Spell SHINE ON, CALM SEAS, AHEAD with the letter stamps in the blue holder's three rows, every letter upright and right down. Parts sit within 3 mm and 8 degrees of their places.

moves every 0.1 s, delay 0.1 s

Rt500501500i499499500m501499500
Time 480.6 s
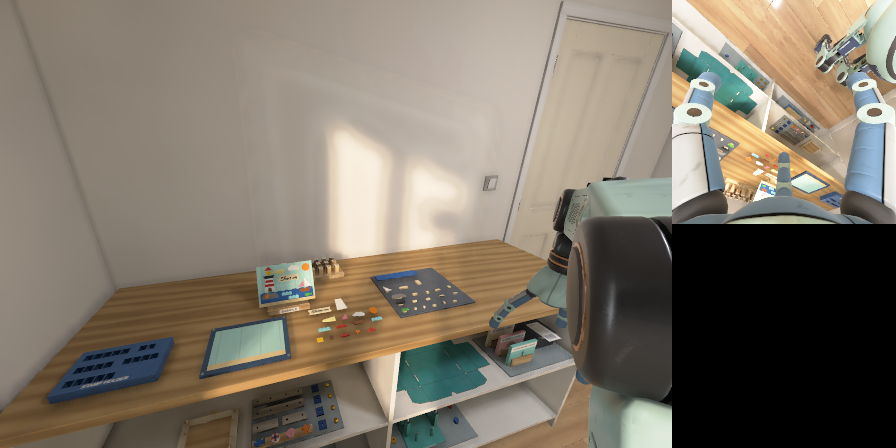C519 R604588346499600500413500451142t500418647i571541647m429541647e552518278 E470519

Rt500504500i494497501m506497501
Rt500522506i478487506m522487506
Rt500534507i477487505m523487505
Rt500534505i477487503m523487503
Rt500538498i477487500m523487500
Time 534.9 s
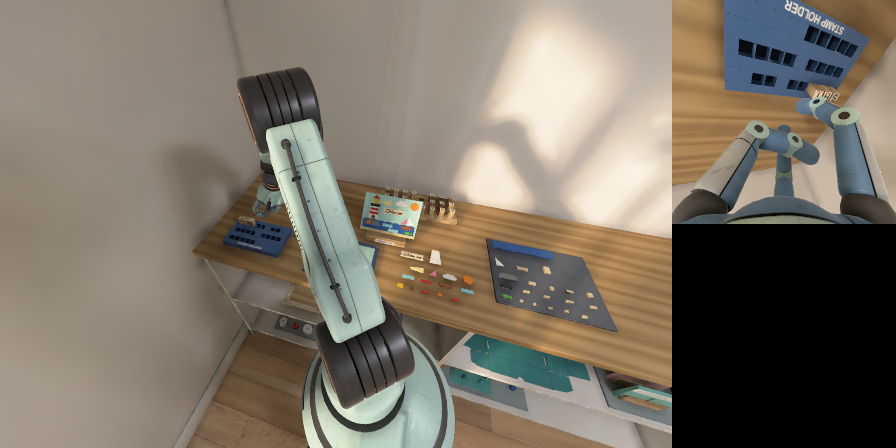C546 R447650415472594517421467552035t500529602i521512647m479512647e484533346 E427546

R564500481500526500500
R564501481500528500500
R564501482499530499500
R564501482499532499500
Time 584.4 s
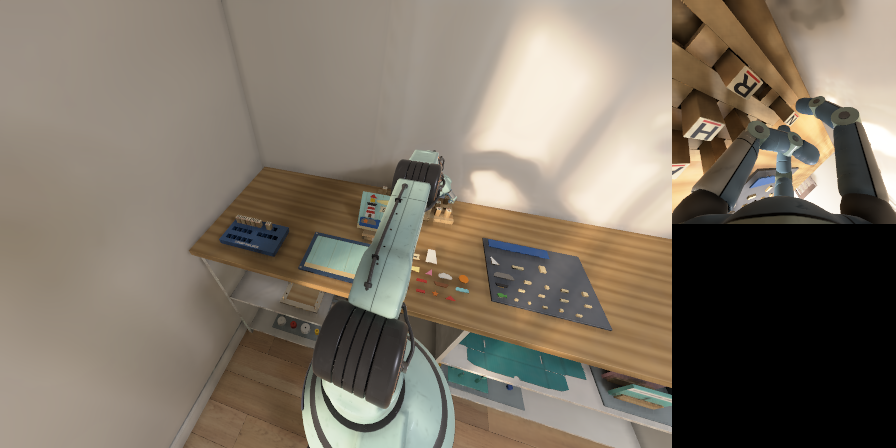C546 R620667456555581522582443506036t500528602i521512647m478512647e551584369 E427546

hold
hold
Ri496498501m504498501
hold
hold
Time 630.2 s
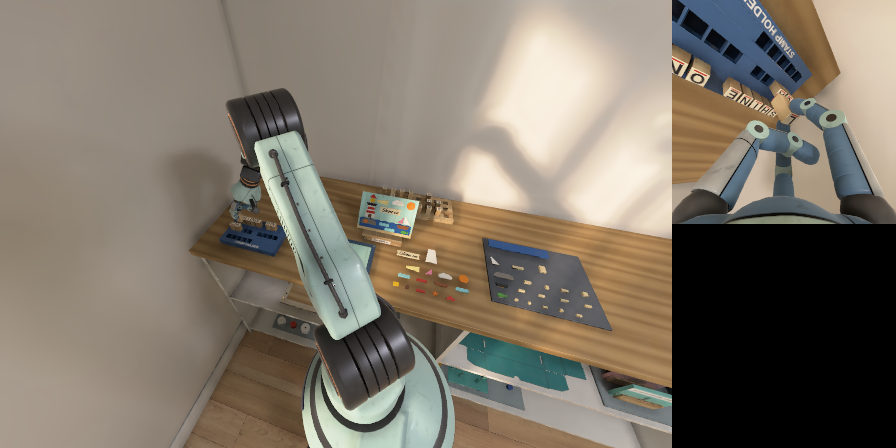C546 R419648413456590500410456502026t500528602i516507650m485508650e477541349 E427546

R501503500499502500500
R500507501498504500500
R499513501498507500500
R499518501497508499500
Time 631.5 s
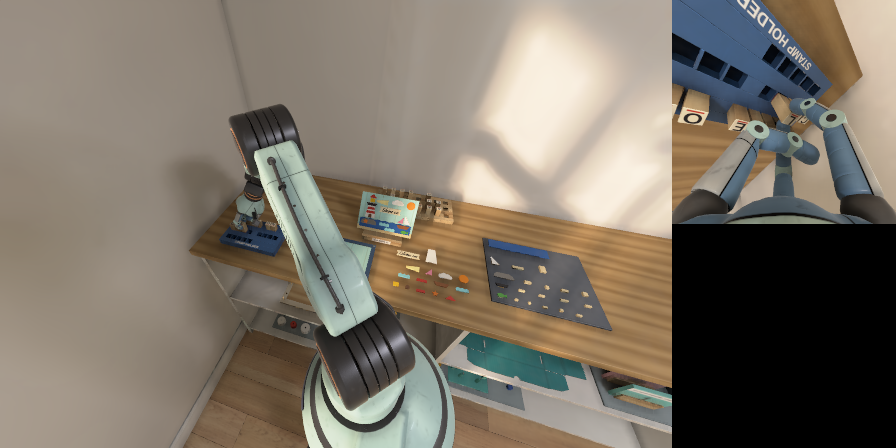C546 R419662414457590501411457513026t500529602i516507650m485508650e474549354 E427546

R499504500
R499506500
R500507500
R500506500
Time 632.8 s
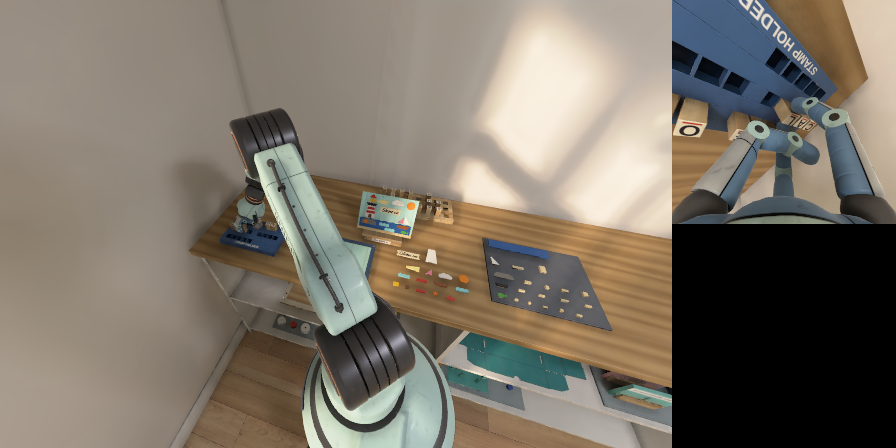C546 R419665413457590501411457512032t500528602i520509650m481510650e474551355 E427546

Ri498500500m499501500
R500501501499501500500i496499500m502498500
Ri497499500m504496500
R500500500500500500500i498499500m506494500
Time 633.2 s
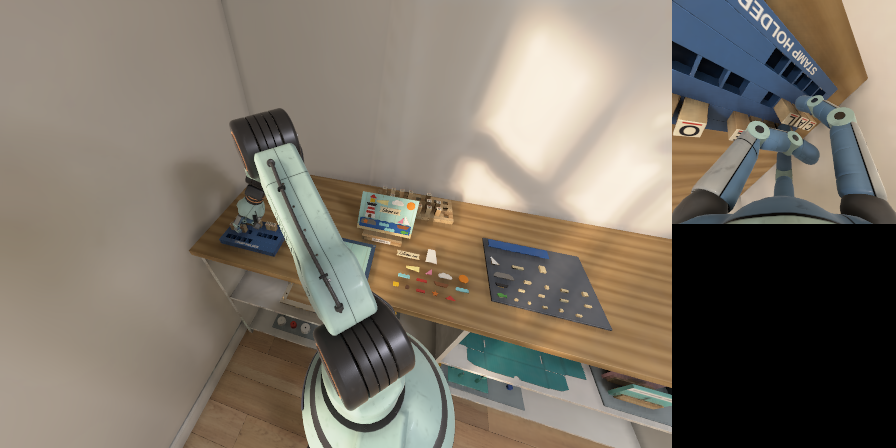C546 R419665414457590501411457513035t500528602i522511650m479512649e474551355 E427546

Rm505494500
Ri500500499m501498500
Ri501501498m497503499
Rm495505499
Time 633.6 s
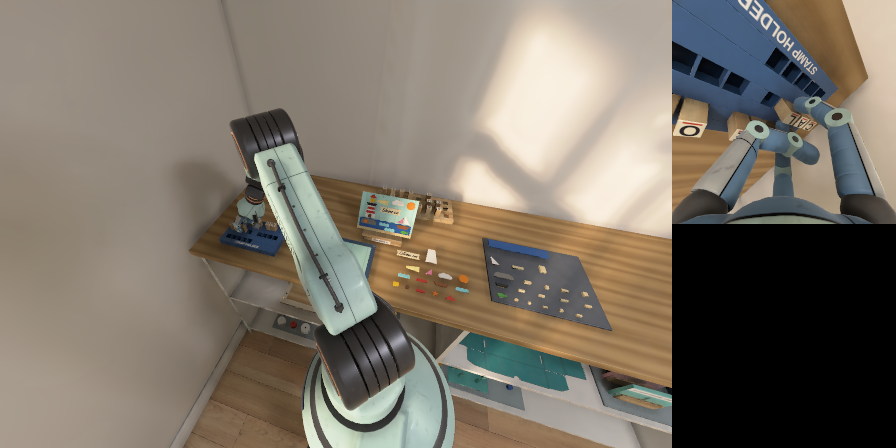C546 R419665414457590501411457513029t500529602i520510649m484507649e474551355 E427546

Rm496504499
Ri501501499m497503499
Rm498502499
Ri500501499m499501499
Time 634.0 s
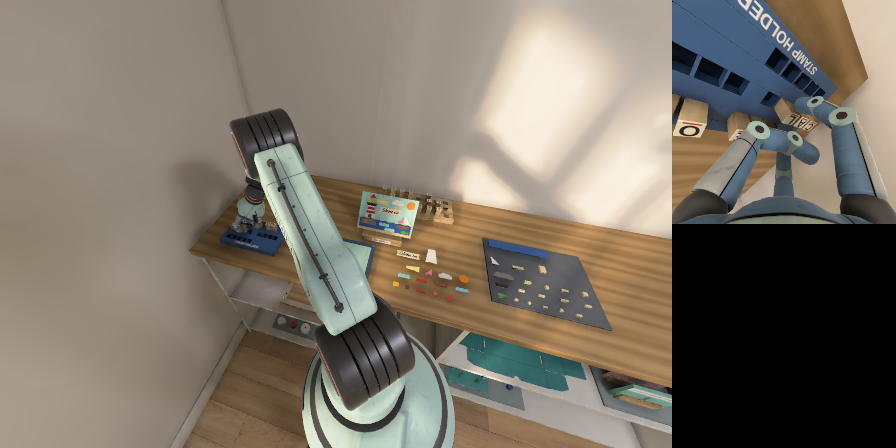C546 R419665414457590501411457513034t500528602i521511648m480511648e474551355 E427546

hold
R500499500
R500497500
R500496500
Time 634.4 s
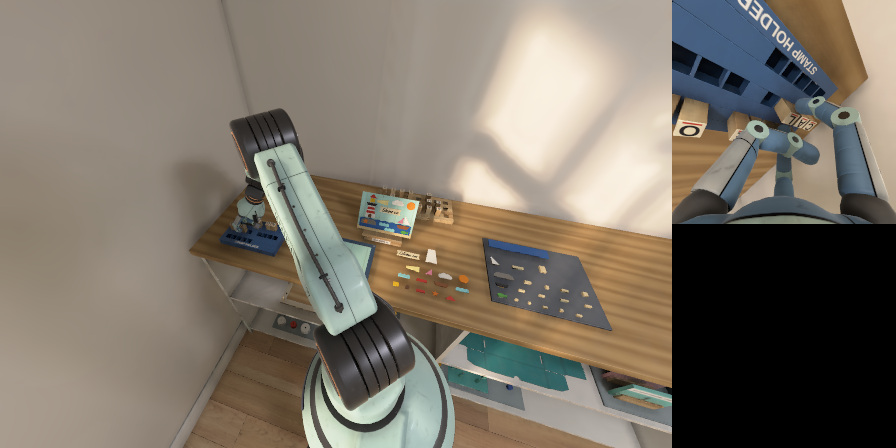C546 R419665414457590501411457513035t500528602i521512647m479512647e474551355 E427546

R500495500
R500492500i501501500
R503481502500502500500
R508471504499506500500
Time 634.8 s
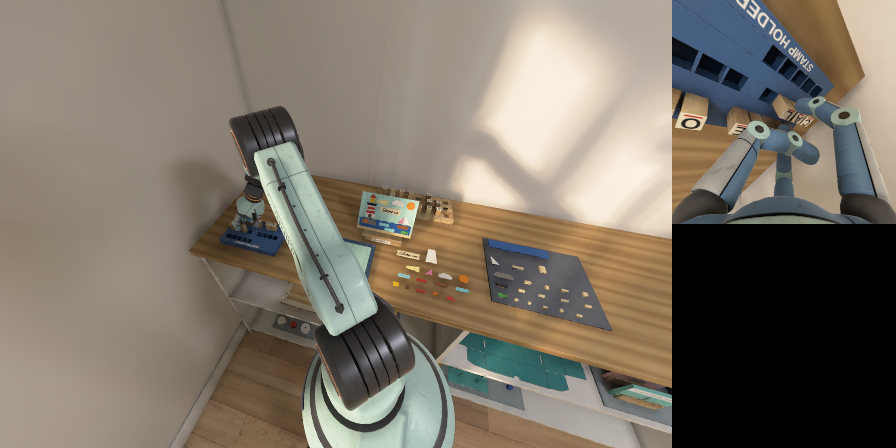C546 R419662414457590501411457514035t500528602i521512647m479512647e475548353 E427546

R523471511497512498500
R539478519494519497500
R550488525492525496500
R556495529490529494500
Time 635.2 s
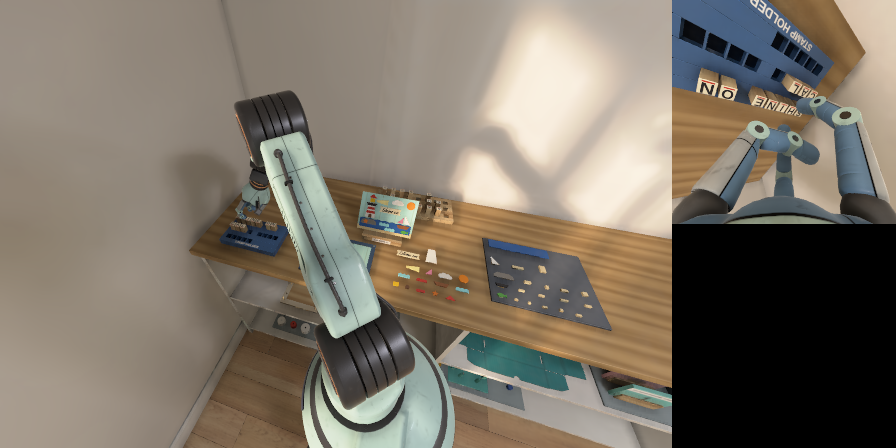C546 R429651418459591504414460531036t500528602i522513647m479512647e480542352 E427546

R558499530489531493500
R558500529490533493500
R559500529491535493500
R558500529492536492500
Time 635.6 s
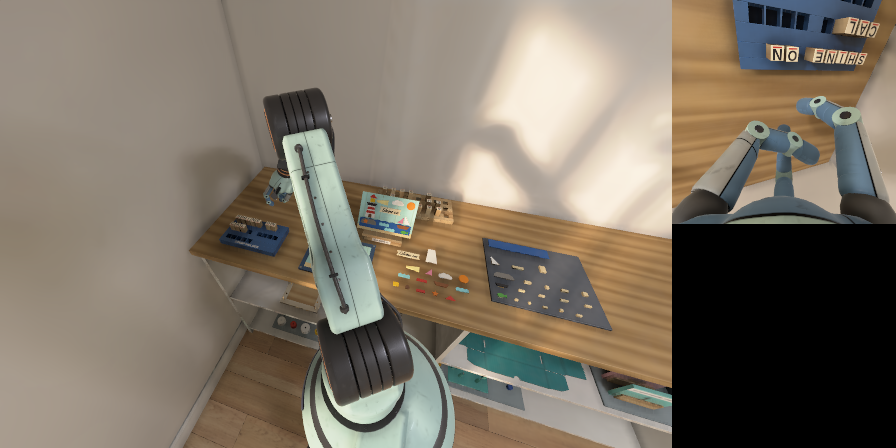C546 R454650431470595506435475572036t500528602i522513647m479512647e490543357 E427546

R557500529494537491500
R557500529495538491500
R558500528497540491500
R558501527499540490500
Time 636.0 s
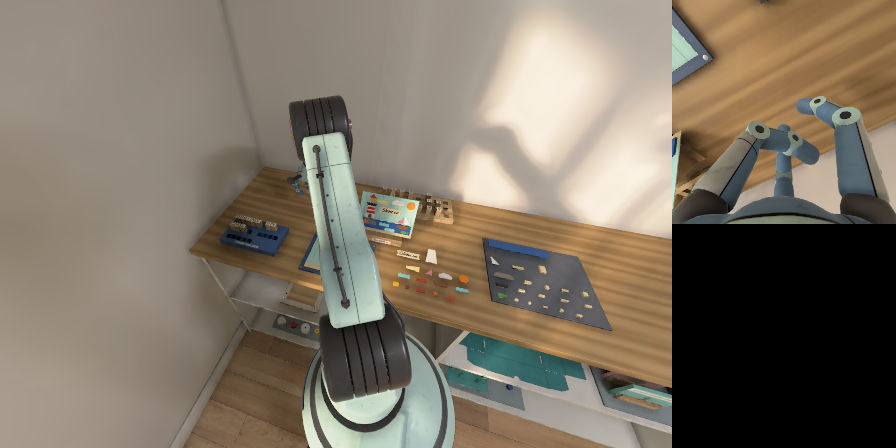C546 R480650444486599508482489598036t500528603i522513647m479512647e498548363 E427546

R558500526501540490500
R558500525503540490500
R560500523504540490500
R560501519506539490500
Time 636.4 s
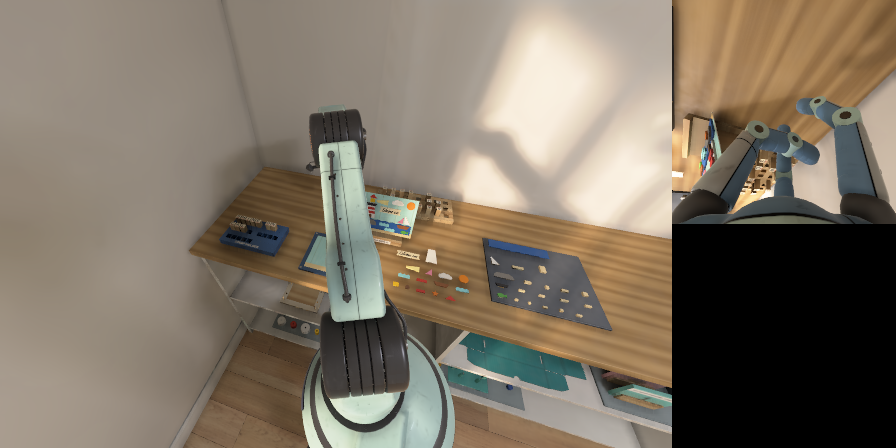C546 R510650456509599511546487588036t500529602i522513647m479512647e508559370 E427546

R562501515507539490500
R562500510508537490500
R563501504508535490500
R560501498507531491500
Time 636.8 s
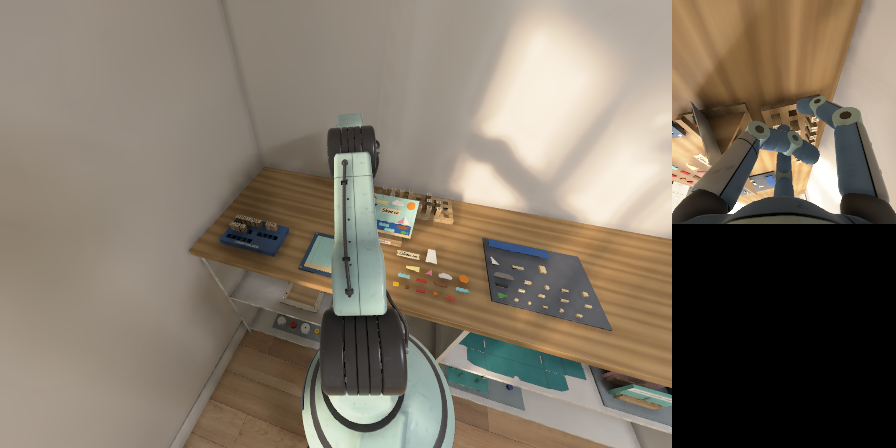C546 R534650462526596510580473553036t500528602i522513647m479512647e514566373 E427546

R551501496506525492500
R541500496505520494500
R529500497504514496500
R517500498502507497500
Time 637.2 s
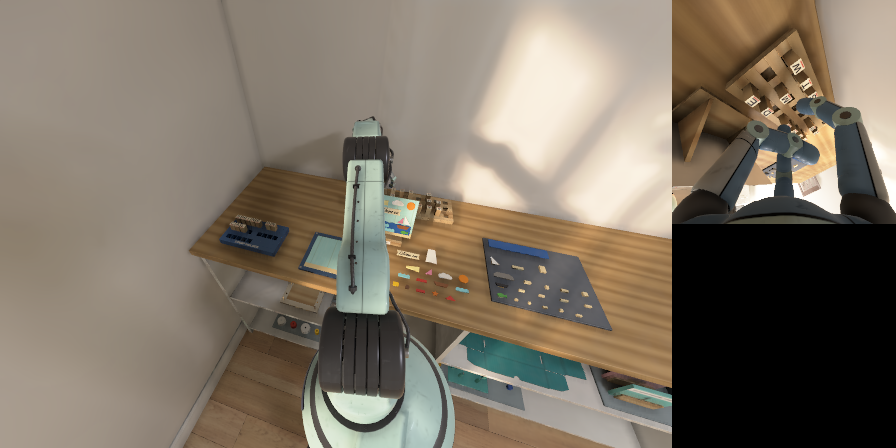C546 R558650460540592505590460515036t500528602i522513647m479512647e522572374 E427546

R508500499501503498500
hold
hold
hold
hold
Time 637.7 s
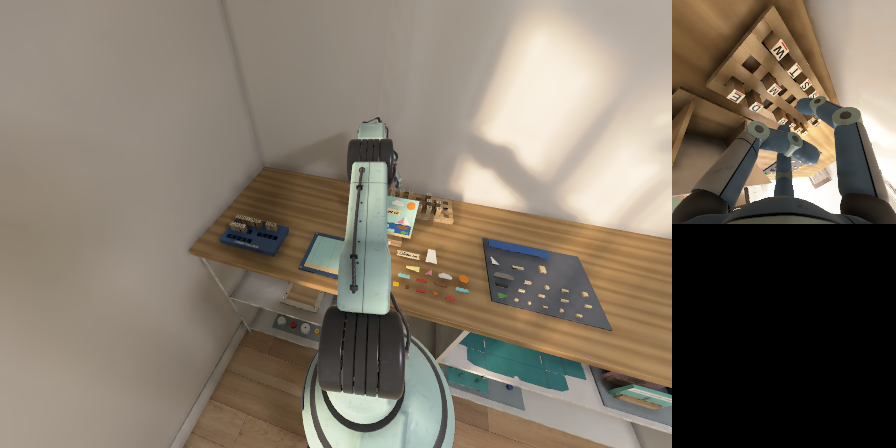C546 R562650460543590504590457508036t500529602i522513647m479512647e524573374 E427546

R500505500
R500511500500500501500
R500520500
R500526500
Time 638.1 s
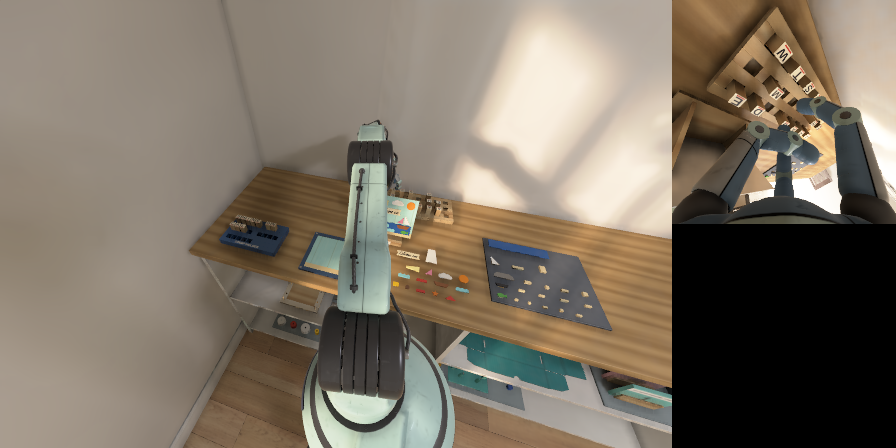C546 R562653460542591504590458508036t500528602i522513647m479512647e524574375 E427546

R499527500
R500523500
R500517499
R500511500
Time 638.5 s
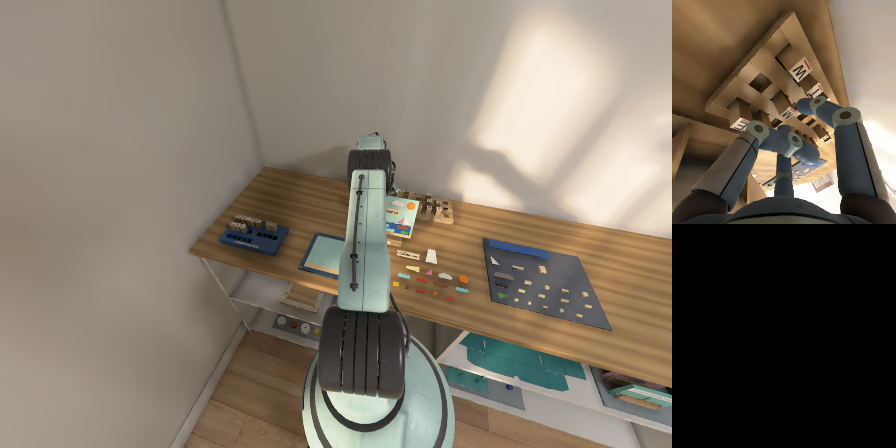C546 R562665460542591504590458508036t500528602i522513647m479512647e524581376 E427546

R500506500
hold
hold
R500500500
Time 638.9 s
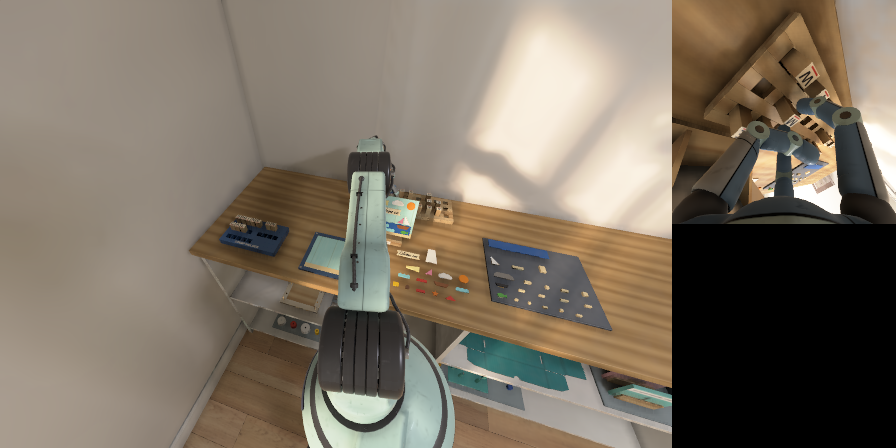C546 R562666460542591504590458508036t500528602i522513647m479512647e524581376 E427546

Ri496498501m504498501
hold
hold
Ri497498501m504498501
Ri497498501
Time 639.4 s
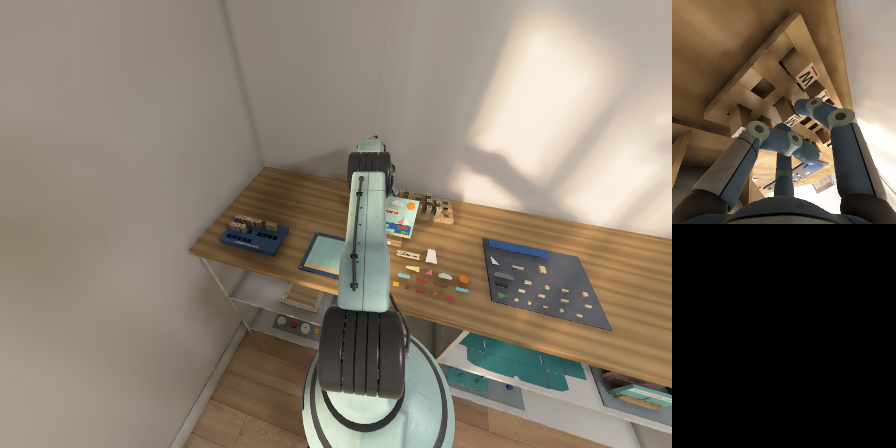C546 R562666460542591504590458508030t500528602i518511648m483510648e524582376 E427546

Ri496498500m504498500
Ri496498500m505497499
hold
Ri496498500m505497499
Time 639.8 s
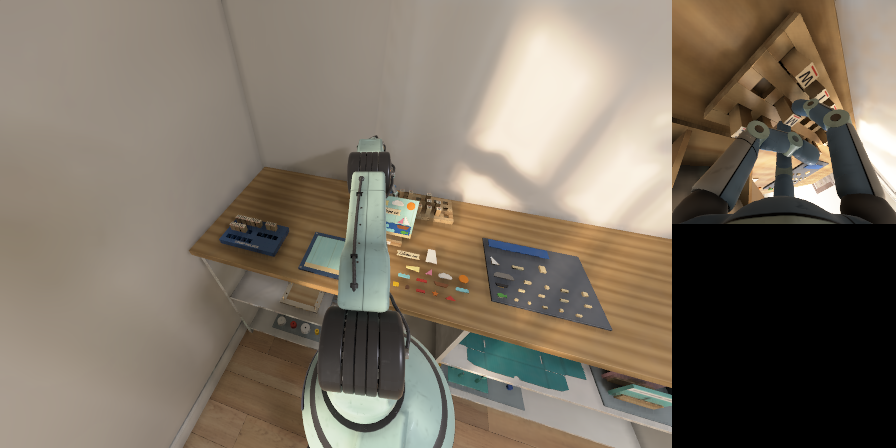C546 R562666460542591504590458508027t500529602i517509649m485508649e524582376 E427546

Ri496498500m506498499
Ri495498500
Ri495498499
hold
R500500500
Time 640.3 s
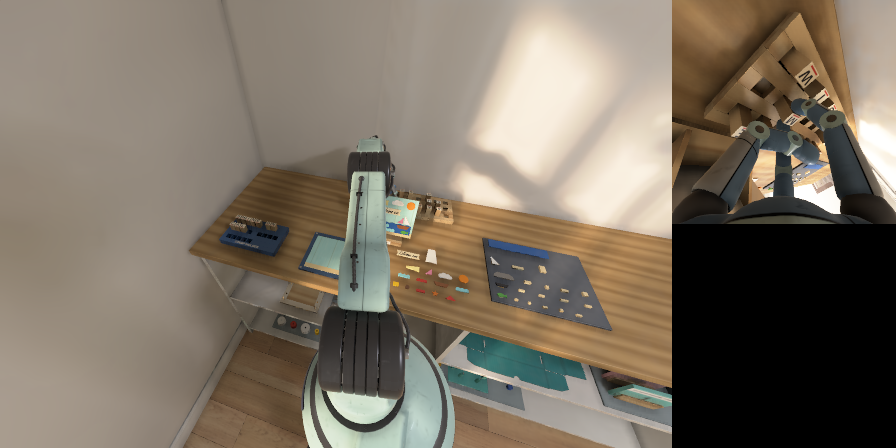C546 R562666460542591504590458508026t500528602i516509651m486507650e524581376 E427546

R500495500
R500488500
R500476500500499501500
R497467501500497501500
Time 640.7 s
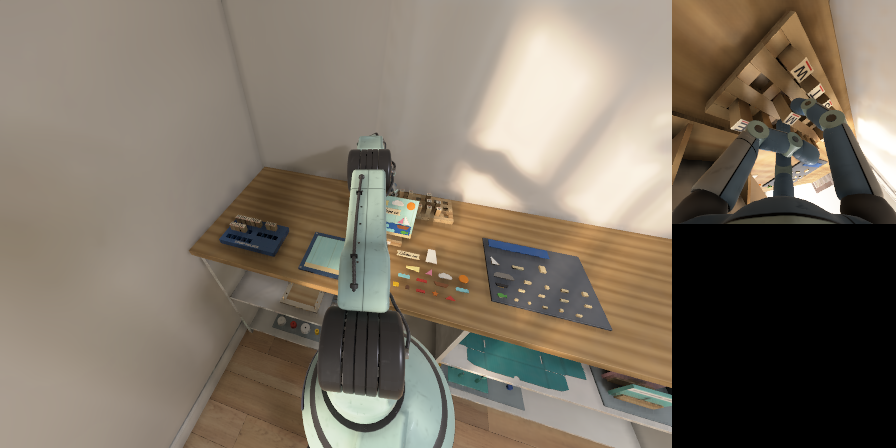C546 R562663460542591504590458508026t500528602i517508651m486507650e524580376 E427546

R482465502498489503500
R463469503496480505500
R448479505494472507500
R440491504493467508500
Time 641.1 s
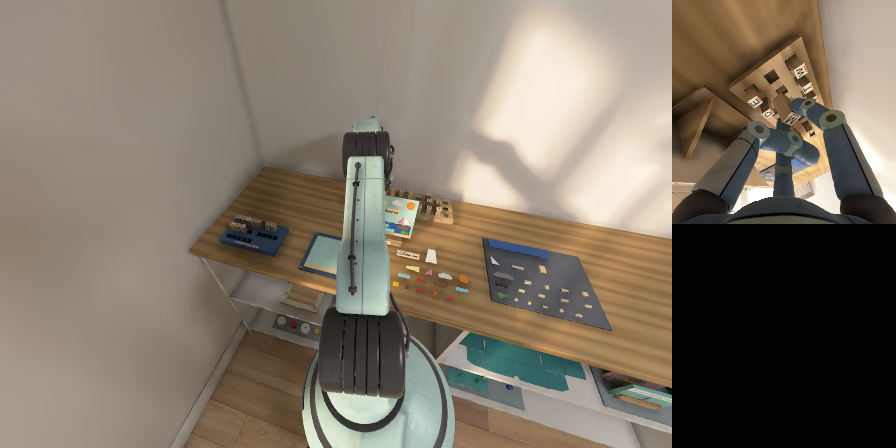C546 R548648461533594510587466535026t500529602i517508651m486507650e519566373 E427546

R437498500493464508500
R435499494492461509500
R437499487492460509500
R439500482494459509500
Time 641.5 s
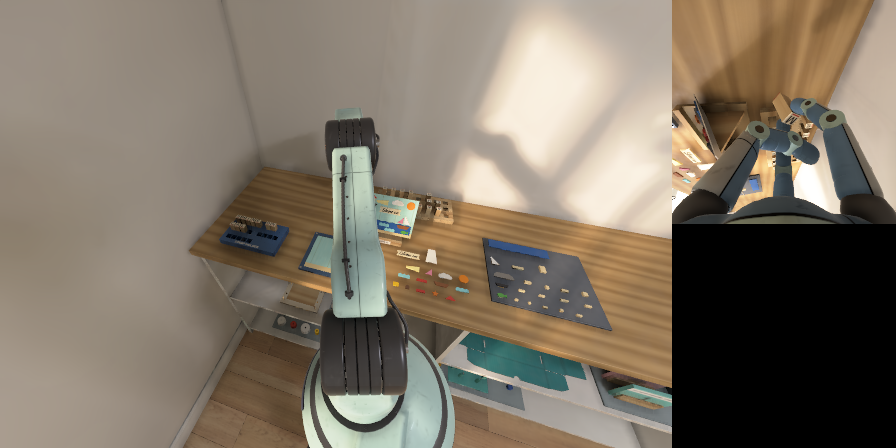C546 R520648459515598513556481581026t500528602i517508651m486507650e510558369 E427546

R441500478495459509500
R441500475496458509500
R442500474498458509500
R443500471500458509500
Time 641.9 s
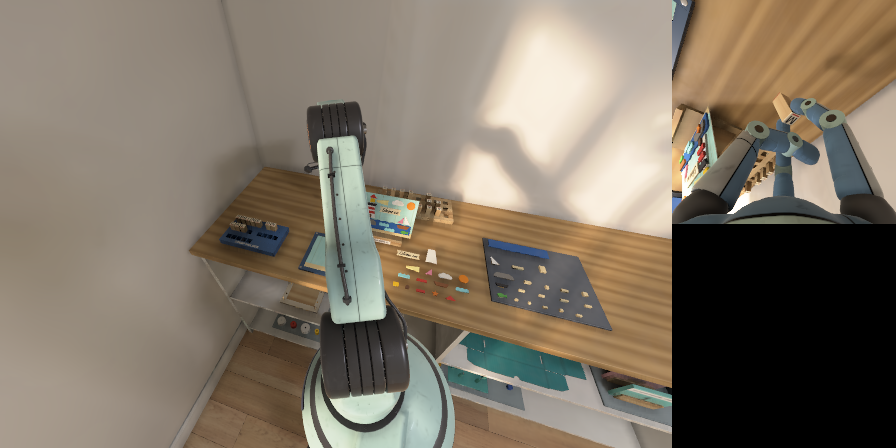C546 R493648448494599511499489599026t500529602i517508651m486507650e502549364 E427546

R444501470502460509500
R443501469504460509500
R443500469505460508500
R444500469507462508500
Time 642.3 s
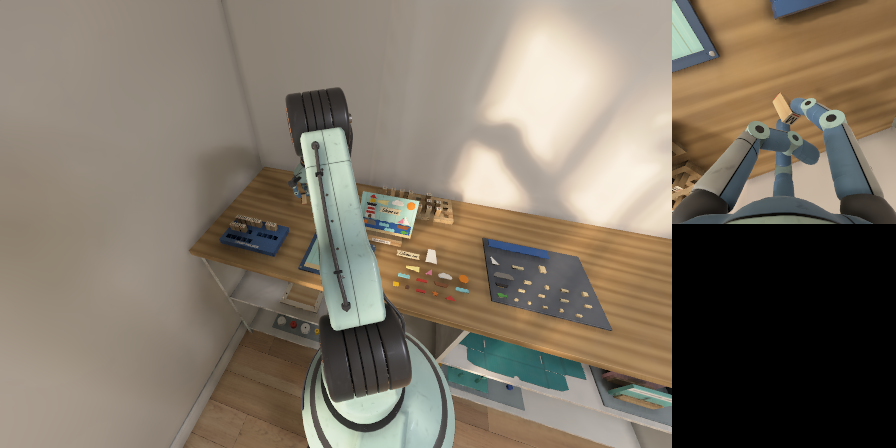C546 R471648437478597508450482584026t500528602i517508651m486507650e497543359 E427546

R444501469508464507500
R444501469508465507500
R444500469509467506500
R447500471509471506500
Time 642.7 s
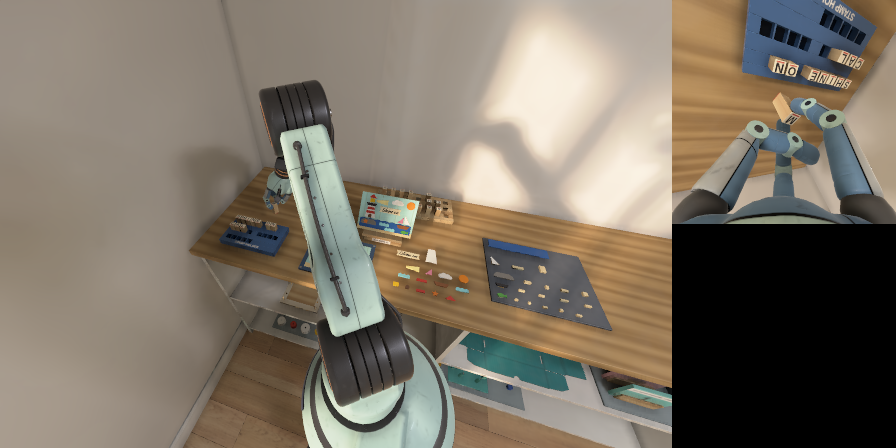C546 R443648421464593505415465539026t500528602i517508651m486507650e486539352 E427546

R454500474507476505500
R464500480505482504500
R475500487504488503500
R485500492502493502500
